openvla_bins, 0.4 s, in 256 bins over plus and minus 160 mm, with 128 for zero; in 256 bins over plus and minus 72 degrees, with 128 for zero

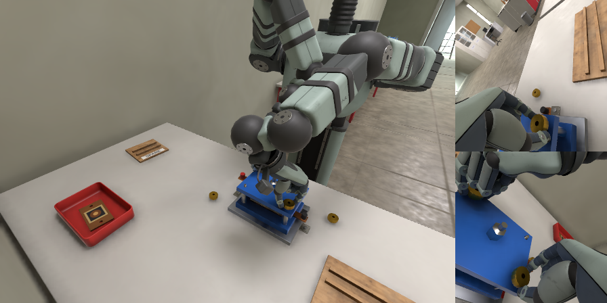R 88 41 606, -4 84 54, -82 28 -50, 8, tips 5 26 103, 13 54 105, 6 38 53, -8 36 47. L 136 114 494, -1 84 54, -98 10 -18, 11, tips 14 -24 105, 12 -59 106, 5 -37 53, -8 -36 47. Base. Camera 1239, 2 -84 -54

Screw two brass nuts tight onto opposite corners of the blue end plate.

128 117 120 128 125 126 39 129 123 128 128 132 128 128 128 128 128 128 128 129 117 121 128 125 126 49 128 133 128 128 124 128 128 128 129 128 128 128 128 128 128
